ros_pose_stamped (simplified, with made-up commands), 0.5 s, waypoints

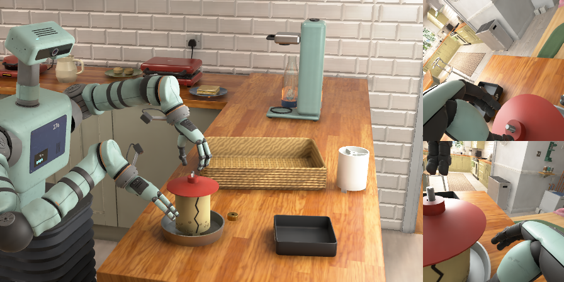R 546 -155 92, 37 47 -80, 79 -61 0, 71, tips 13 -2 105, 18 82 106, 4 82 105. L 596 -91 197, 0 0 -100, -97 23 0, 36, tips 12 -15 104, 20 -64 106, 6 -64 105. Base. Camera 1076 -1399 743, -29 90 -33, 95 31 1
right_pose: {position: {x: 0.5462, y: -0.1550, z: 0.0918}, orientation: {x: -0.853, y: -0.416, z: -0.283, w: 0.140}}
right_gripper: {position: 0.0713}
right_thumb: {thumb_x: 0.0126, thumb_y: -0.0024, thumb_z: 0.1048}
right_index: {index_x: 0.0178, index_y: 0.0816, index_z: 0.1055}
right_middle: {middle_x: 0.0036, middle_y: 0.0815, middle_z: 0.1051}
left_pose: {position: {x: 0.5964, y: -0.0909, z: 0.1969}, orientation: {x: -0.621, y: 0.784, z: 0.001, w: 0.002}}
left_gripper: {position: 0.0365}
left_thumb: {thumb_x: 0.0122, thumb_y: -0.0147, thumb_z: 0.1044}
left_index: {index_x: 0.0200, index_y: -0.0640, index_z: 0.1056}
left_middle: {middle_x: 0.0059, middle_y: -0.0636, middle_z: 0.1053}
base: {forward: 0.0000, left: 0.0000, turn_left: 0.000}

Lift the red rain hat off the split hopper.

right_pose: {position: {x: 0.5462, y: -0.1548, z: 0.0916}, orientation: {x: -0.853, y: -0.416, z: -0.283, w: 0.140}}
right_gripper: {position: 0.0716}
right_thumb: {thumb_x: 0.0128, thumb_y: -0.0027, thumb_z: 0.1047}
right_index: {index_x: 0.0178, index_y: 0.0824, index_z: 0.1053}
right_middle: {middle_x: 0.0036, middle_y: 0.0809, middle_z: 0.1051}
left_pose: {position: {x: 0.5962, y: -0.0906, z: 0.1788}, orientation: {x: -0.621, y: 0.784, z: 0.001, w: 0.002}}
left_gripper: {position: 0.0266}
left_thumb: {thumb_x: 0.0132, thumb_y: -0.0227, thumb_z: 0.1034}
left_index: {index_x: 0.0200, index_y: -0.0600, index_z: 0.1045}
left_middle: {middle_x: 0.0049, middle_y: -0.0596, middle_z: 0.1043}
base: {forward: 0.0001, left: 0.0000, turn_left: 0.000}
